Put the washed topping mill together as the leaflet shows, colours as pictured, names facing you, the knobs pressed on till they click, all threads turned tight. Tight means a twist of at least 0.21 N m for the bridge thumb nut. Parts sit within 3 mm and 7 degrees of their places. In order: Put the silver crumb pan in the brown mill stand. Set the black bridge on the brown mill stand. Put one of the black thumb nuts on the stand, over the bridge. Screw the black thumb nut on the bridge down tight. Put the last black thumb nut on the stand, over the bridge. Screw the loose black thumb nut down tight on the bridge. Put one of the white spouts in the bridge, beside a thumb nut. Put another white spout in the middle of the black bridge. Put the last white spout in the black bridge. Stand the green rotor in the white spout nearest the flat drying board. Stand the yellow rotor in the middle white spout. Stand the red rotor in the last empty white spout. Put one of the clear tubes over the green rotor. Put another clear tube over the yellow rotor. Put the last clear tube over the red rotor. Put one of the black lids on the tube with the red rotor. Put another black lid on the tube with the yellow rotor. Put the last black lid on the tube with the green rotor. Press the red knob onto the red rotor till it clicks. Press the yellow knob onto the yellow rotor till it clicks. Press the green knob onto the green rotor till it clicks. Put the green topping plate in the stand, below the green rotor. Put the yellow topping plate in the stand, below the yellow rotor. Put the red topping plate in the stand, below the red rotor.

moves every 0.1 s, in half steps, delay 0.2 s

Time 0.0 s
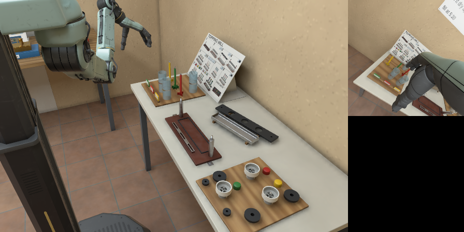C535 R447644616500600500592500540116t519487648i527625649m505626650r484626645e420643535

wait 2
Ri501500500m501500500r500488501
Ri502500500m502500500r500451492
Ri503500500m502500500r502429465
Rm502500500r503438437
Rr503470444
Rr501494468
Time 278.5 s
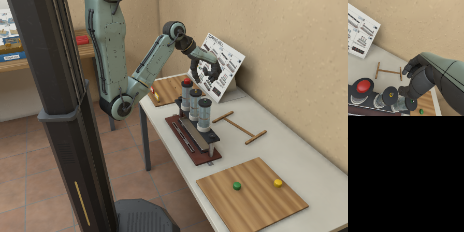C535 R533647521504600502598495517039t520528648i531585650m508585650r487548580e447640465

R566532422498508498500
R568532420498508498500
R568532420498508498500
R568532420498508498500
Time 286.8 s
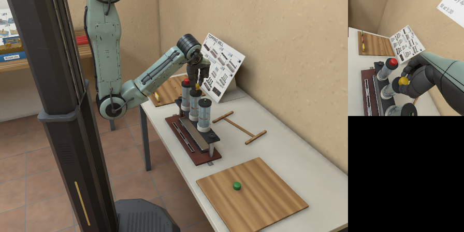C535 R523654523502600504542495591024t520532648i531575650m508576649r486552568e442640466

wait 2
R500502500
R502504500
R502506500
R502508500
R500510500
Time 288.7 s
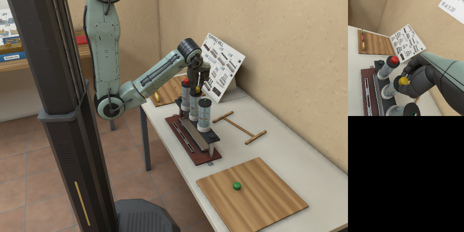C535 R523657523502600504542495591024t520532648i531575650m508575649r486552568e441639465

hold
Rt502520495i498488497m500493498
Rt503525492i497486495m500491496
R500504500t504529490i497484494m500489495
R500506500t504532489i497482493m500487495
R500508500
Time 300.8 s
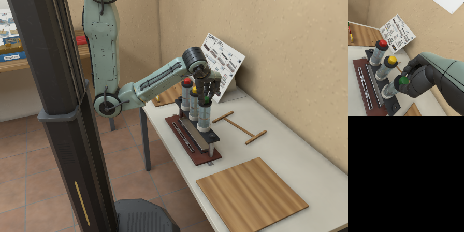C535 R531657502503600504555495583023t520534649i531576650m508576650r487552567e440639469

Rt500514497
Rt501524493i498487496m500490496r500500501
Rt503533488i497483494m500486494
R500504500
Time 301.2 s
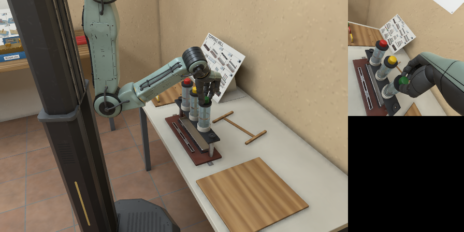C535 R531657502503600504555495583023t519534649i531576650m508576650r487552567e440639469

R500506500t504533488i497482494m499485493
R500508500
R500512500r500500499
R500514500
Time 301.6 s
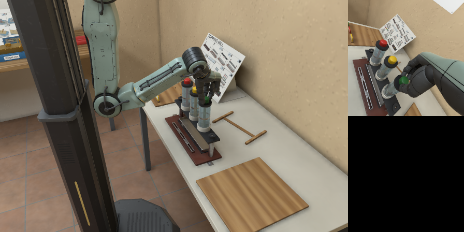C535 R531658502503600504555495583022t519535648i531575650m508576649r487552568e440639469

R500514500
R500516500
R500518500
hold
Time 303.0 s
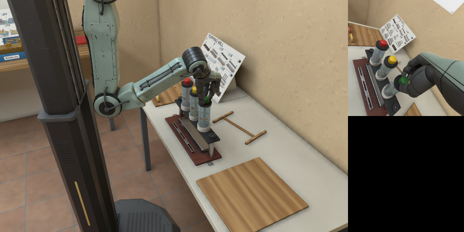C535 R531658502503600504555495583022t519535648i531575650m507576649r487552567e440639469

R500516500
R500520500
R500522500
R500524500
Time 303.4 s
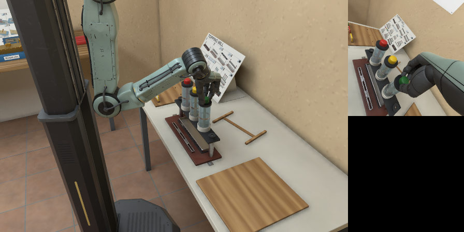C535 R531658502503600504555494583021t519535648i531575650m507576649r487552567e439639469

hold
hold
R500510500t502520494i498490497m500491497
R500500500t500503499i500498499m500498499
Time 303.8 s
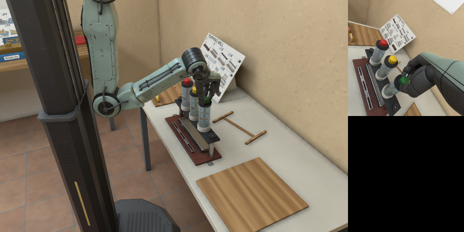C535 R531658501503600504555495583021t519536648i531575650m507576649r487552567e440639469

R502498500t500499500i500501500m500501500
R500498500
Rt500500499i500501500m500501500
Rt500500499i500501500
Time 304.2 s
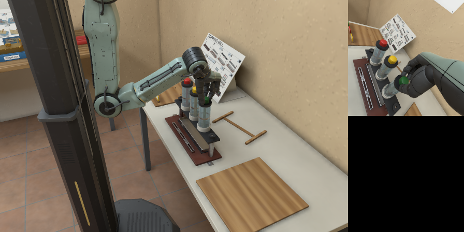C535 R531658502502600504555495583024t519534648i531576650m508577649r487552567e440640469

Rt500497500i500504500m500504500
Rt500494501i499509500m500508500r500498505
Rt501494501i499507500m500508500r500497508
Rt501497500i499504500m500504500r500498509
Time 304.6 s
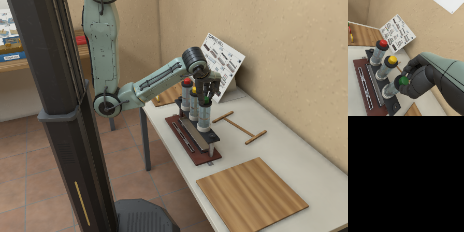C535 R531658502503600504555495583028t519532648i532579650m508579649r487552567e440639469

Rm501500500r500499507
Ri500499500r500500505
R500498500
R500486500
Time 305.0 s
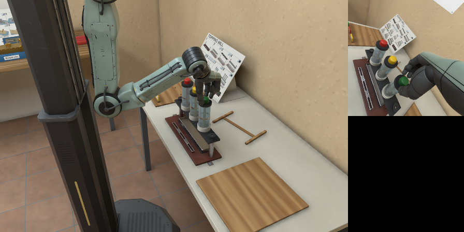C535 R531658502503600504555495583040t519527649i530585650m508586650r487549576e440639469

R500470500
R500460500
R500460500
R500466500
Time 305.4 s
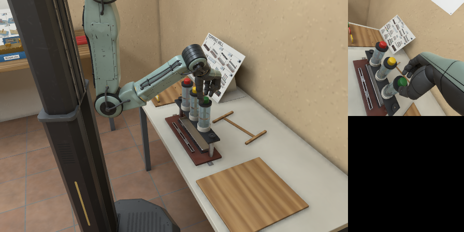C535 R531655502503600504555495583038t520528648i531585650m509585649r487549579e441640469

R502476500
R500488500
hold
R500500500
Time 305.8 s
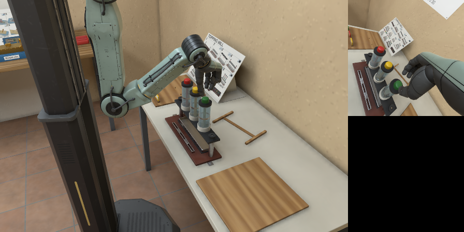C535 R531647502503600504555495583038t520528648i531585650m509585649r487549579e446640469

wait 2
B500500497
B499500491
B498500483
B498500476
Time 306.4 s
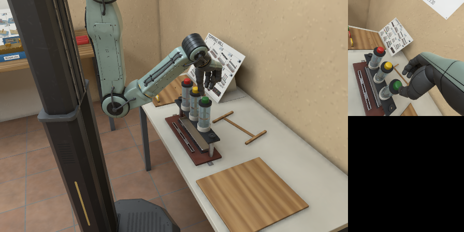C535 R531646501503600504555495583038t520528648i531585650m509585649r487549579e447640469

B498500470
R500500498 B497500465
B496500459
B496500453
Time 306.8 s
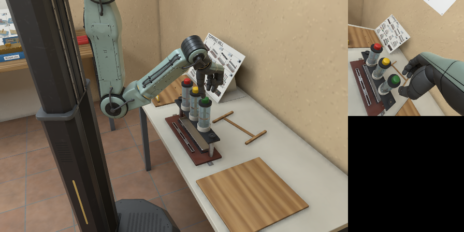C535 R532646495503600504561495579038t520528648i531585650m509585649r487549579e446640468

B496500449
B495500445
B495500441
B495500437
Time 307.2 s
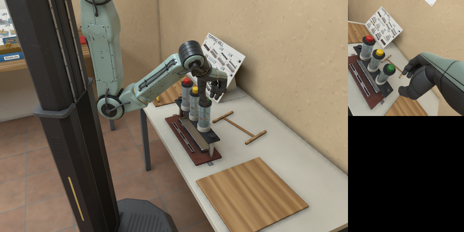C535 R533646480503600504571495570038t520528648i531585650m509585649r487549579e444640466

B494500435
B494500433
B494500432
B494500432
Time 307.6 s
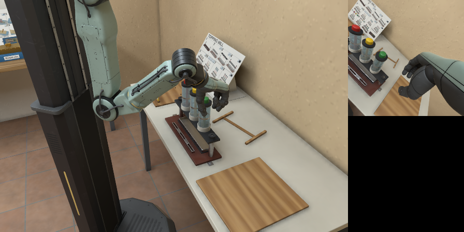C535 R531646461504600503583495556038t520528648i531585650m509585649r487549579e441640464

B494500432
B494500433
B494500434
B494500436
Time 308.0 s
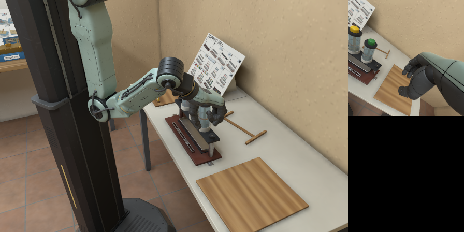C535 R525646441505600502593495537038t520528648i531585650m509585649r487549579e437640463

B495500439
B495500442
B495500447
B496500452
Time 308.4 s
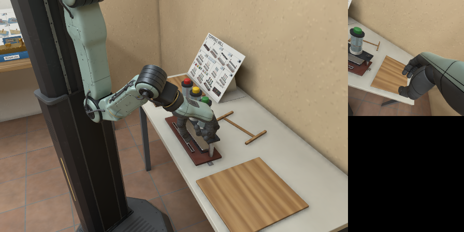C535 R515646424505600501598495518038t520528648i531585650m509585649r487549579e434640462

B496500457
B496500462
B497500467
B498500474
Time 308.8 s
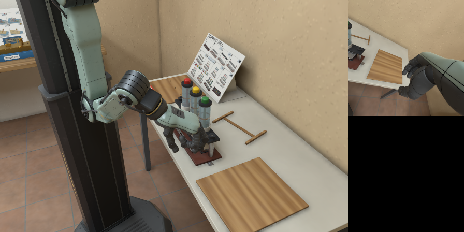C535 R506646412505600500600495503038t520528648i531585650m509585649r487549579e431640462

B498500481
B499500487
R502500501
B497500500
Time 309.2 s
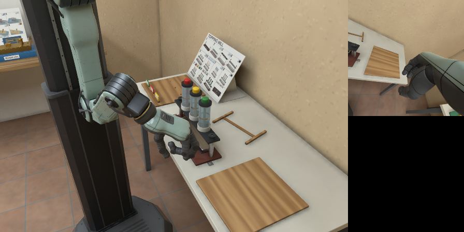C535 R500646406505600500600495495038t520528648i531585650m509585649r487549579e429640462

B491500505
B484500510
B476500514
B468500516
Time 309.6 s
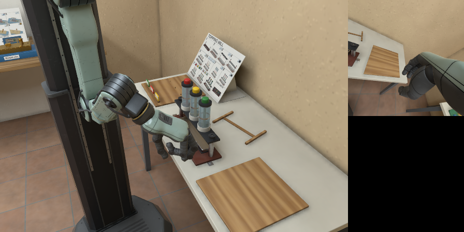C535 R499647406505600500600495495038t520528648i531585650m509585649r487549579e428640463

B462500520
B456499524
B450499527
R500498503 B446499528
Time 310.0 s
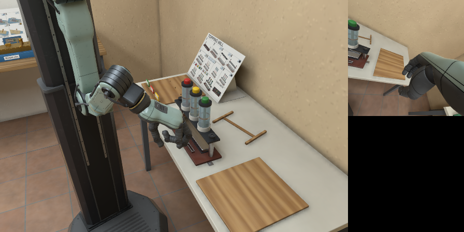C535 R495646422505600500600495500038t520528648i531585650m509585649r487549579e421640475

B443499531
B440498534
B438498535
B437498534
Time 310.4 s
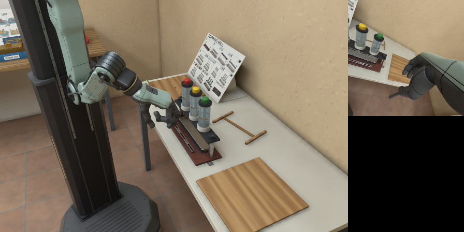C535 R486646448505600501600495508038t520528648i531585650m509585649r487549579e408640494

B438498533
B439498533
B442498531
B445498530
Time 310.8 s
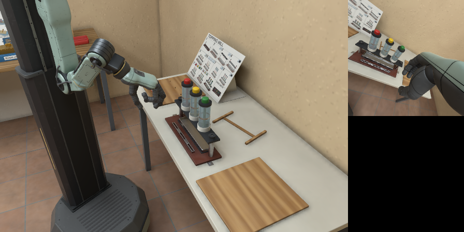C535 R472646477505600501598495519038t520528648i531585650m509585649r487549579e390640514

B449499527
B454499524
B460499522
B467499519
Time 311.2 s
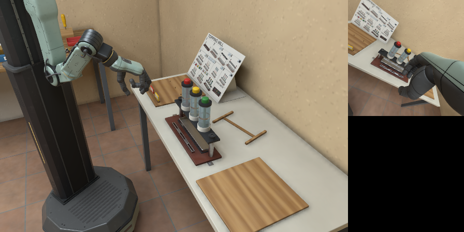C535 R457646502505600501596495528038t520528648i531585650m509585649r487549579e372640531

R503502496 B474499514
B481500509
B489500505
hold
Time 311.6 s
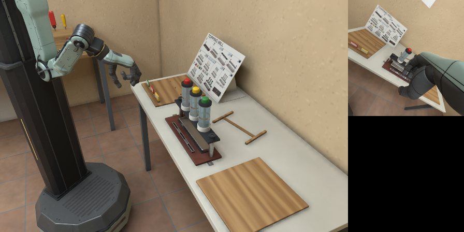C535 R447646517505600501594495534038t520528648i531585650m509585649r487549579e361640541

hold
B500500500
R500508500e500506500
R498520501e500522500
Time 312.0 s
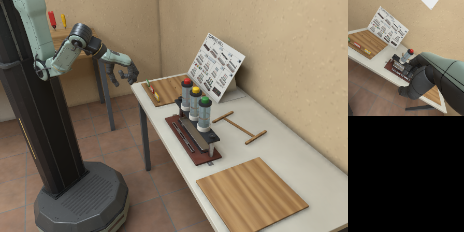C535 R445646518505600502594495534038t520528648i531585650m509585649r487549579e358640543

R498534501e498536501
R500544500e496540502
R502544499e496540502
R500536500e502540499
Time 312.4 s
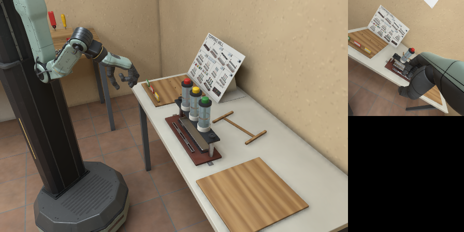C535 R445651518505600502594495534038t520528648i531585650m509585649r487549579e358644543

R500518500e505528497
hold
hold
hold
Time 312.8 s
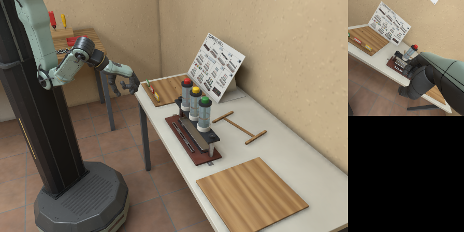C535 R445658518505600502594495534038t520528648i531585650m509585649r487549579e358652543

hold
hold
E512502
E538505
E571510
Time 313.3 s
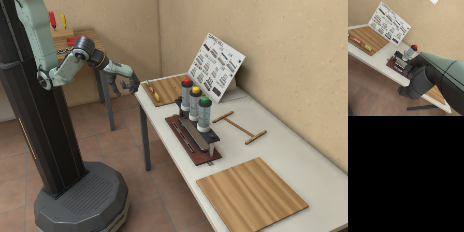C535 R445658518505600502594495534038t520528648i531585650m509585649r487549579e358652543

E600514
E617517
E616517
E596514
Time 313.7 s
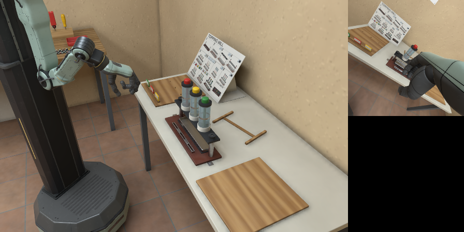C535 R445658518505600502594495534038t520528648i531585650m509585649r487549579e358652543

E563509
hold
hold
hold
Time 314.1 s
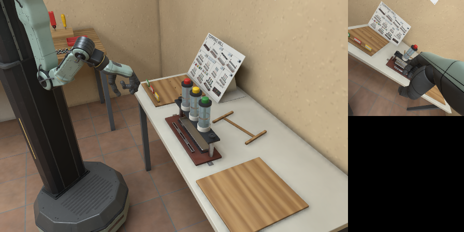C535 R445658518505600502594495534038t520528648i531585650m509585649r487549579e358652543

hold
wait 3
Rt500497501i500504501m499497499
Rt499486502i497516502m498483488
Rt500472502i495528502m498469466
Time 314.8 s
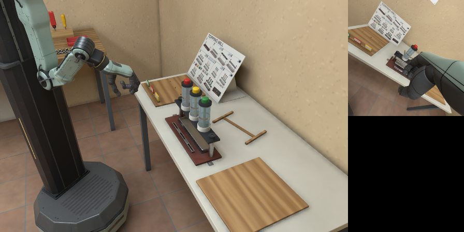C535 R445658518505600502594495534038t520528648i531585650m509585649r487549579e358652543

Rt500468499i492530499m500473452
Rt501474498i493525496m501485455
Rt501484497i494513496m501499475
Rt500492498m501500489
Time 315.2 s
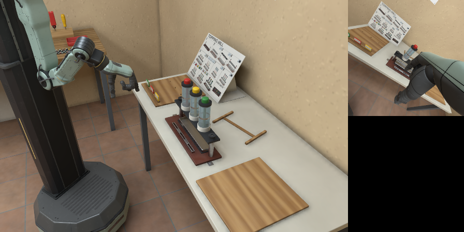C535 R445658518505600502594495534067t519498650i524615652m507553608r487549579e358652543

hold
Rm500499498
R504502507500502500500t500503501i500493502
R517506521502510499500t500506501i500490501
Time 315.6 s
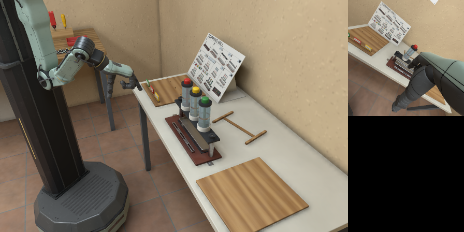C535 R445658518505600502594495534083t519487647i520625649m508553590r487549579e358652543

R529512539504516499500t500509501i500487501
R535516555504522499500t500511501i500489500
R539518564505524497500t500511500i500490500
R534518567505524495500t500511500i500490500
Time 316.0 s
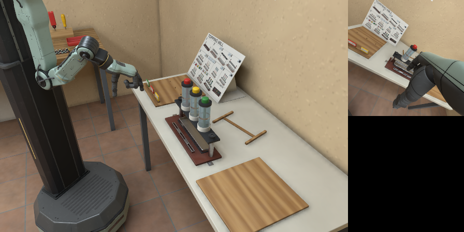C535 R450660524505600503596495526069t520494649i520612650m508552590r487549579e356652543

R528518567507524496500t500511500i500489500
R525518569507524496500t500510500i500496500
R523518570505524497500t500510500i500495500
R521518570505524497500t500503500i500495500m500500499
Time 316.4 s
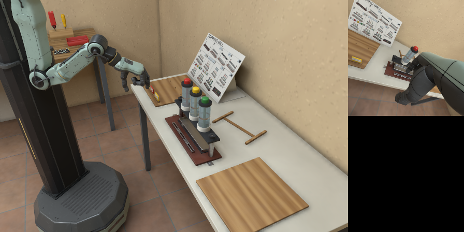C535 R456664537507600506599493510052t520506649i520601650m508552590r487549579e350651542

R520518572507524496500t500498500i499500500m500500499
R516518573507524496500t500499500i500499500m501500500
R514518572507524498500t500503500i500497500m500500501
R515518574507526498500t500515499i501485499m500500498r500500498
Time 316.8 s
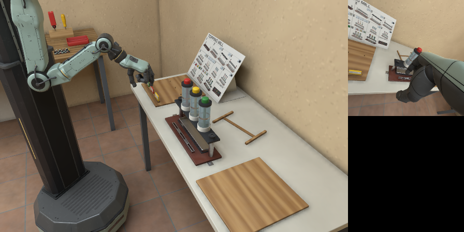C535 R462668555510599509599491488043t520512649i520597650m508552589r487549579e348651538

R514520580507526498500t500502500i500501500m499500500r500500501
R511520584507526498500t500499500i500504500
R509522589509530498500t500495500i499508500m500500501
R507524597509532498500
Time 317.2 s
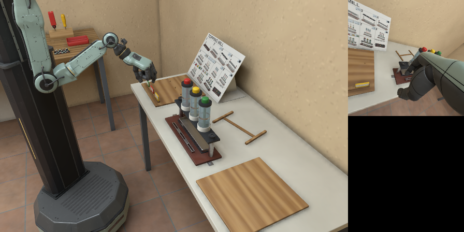C535 R465672572513599510594490469033t520520649i520591650m508552589r487549579e354652536

R504526602509532498500
R501526604509534498500
R499524605509534498500
R497524605509534498500
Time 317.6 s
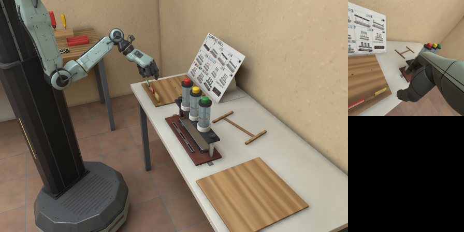C535 R466677590518598512585491449039t520516649i519596650m508552589r487549580e366652542

R491526603510534501500
R487526604510534501500
R483526601509532498500
R478530598509530498500
